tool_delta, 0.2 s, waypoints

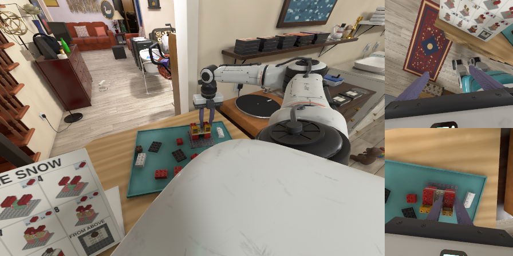R 70 455 567, 0 100 0, 98 0 20, 36. L -301 150 -210, 0 100 0, 50 0 87, 128. Base. Head -60 40. Camera 532, 0 65 76, 100 0 0

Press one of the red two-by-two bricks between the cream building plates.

R499497465500499499500 L499499500 B499500500 E500500
